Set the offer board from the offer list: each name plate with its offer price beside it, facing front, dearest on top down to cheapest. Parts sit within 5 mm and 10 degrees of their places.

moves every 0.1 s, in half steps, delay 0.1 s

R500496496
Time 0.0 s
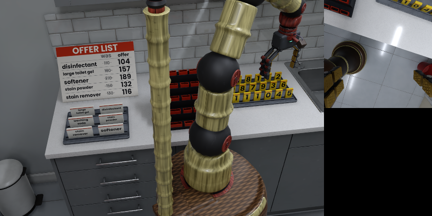C539 R612694533500600499589501545132e553579460

B503498500
B511494500
B521490500
B530486500
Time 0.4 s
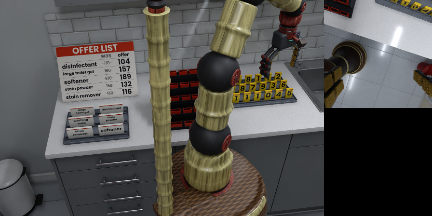C539 R612693535500600499589501545132e553579463

B534483500
B534483500
B529485500
R497494488 B521489500
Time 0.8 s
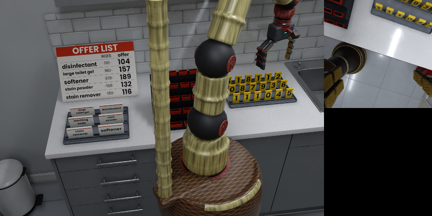C539 R612694553500600498589501545132e553579478

B511495500
hold
hold
hold
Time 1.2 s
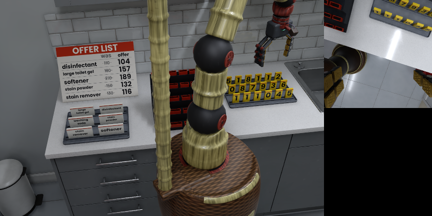C539 R612693555500600499589501545132e552579482

hold
R500500504
R500500498
R497506494e500512500
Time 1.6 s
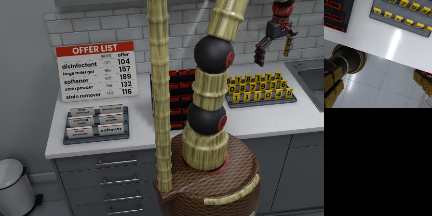C539 R612694556500600499589501545132e552579484

R497516492e500524502
R497528494e502534504
R500534498e502540504
R500544498e505546506
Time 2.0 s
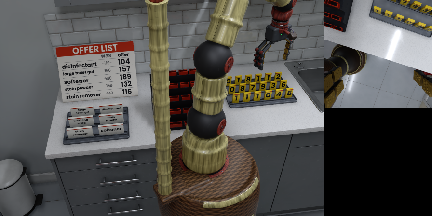C539 R612699556500600499589501545132e552583483

R500552498e505548506
R500550496e505546506
R498542496e502544504
R498536496e500542502
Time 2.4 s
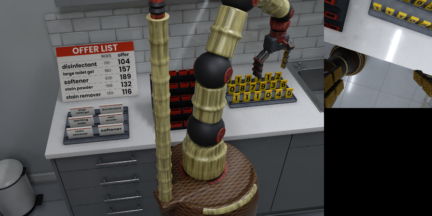C539 R612710556500600499589501545132e553593484

R498538496e502544504
R500538496e502544504
R500540496e502544504
R500538498e502542502
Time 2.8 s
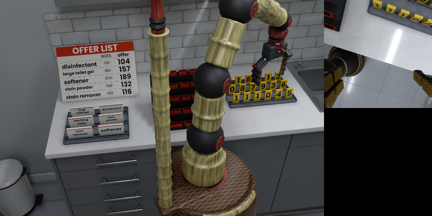C539 R612719556500600499589501545132e553602484

R500536498e502542502
R500538496e502542502
R498538496e502542502
R498540496e502542504
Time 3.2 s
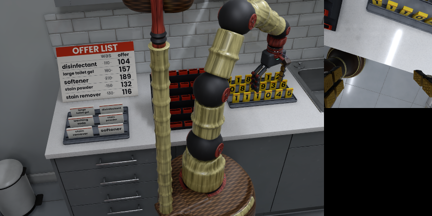C539 R612728556500600499589501545132e553610484

R500536498e502542504
R500534496e502542502
R500536496e502542502
R498538496e502542502
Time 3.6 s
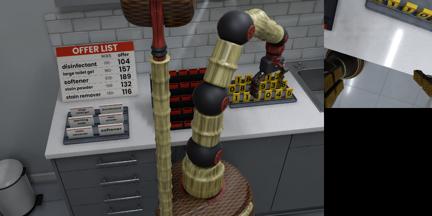C539 R612736556500600499589501545132e553619484

R498538498e502542504
R500538498e502542504
R500538498e502542504
R500536496e502542502
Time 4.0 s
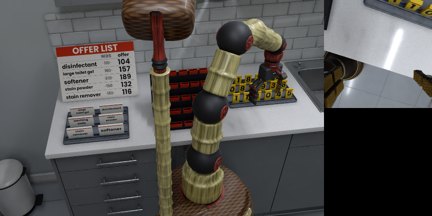C539 R612745556500600499589501545132e553628484

R498536496e500542502
R498534496e500542502
R500530498e500542502
R500522498e500536500
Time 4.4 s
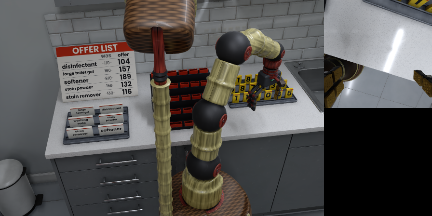C539 R612753556500600499589501545132e552636484

R500514498e500524500
hold
hold
hold
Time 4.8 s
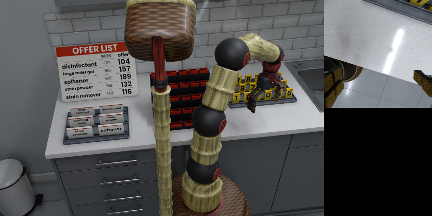C539 R612756556500600499589501545132e552642483

hold
hold
R490492497500500500460
R478484500500498500460
R460470504500494500460
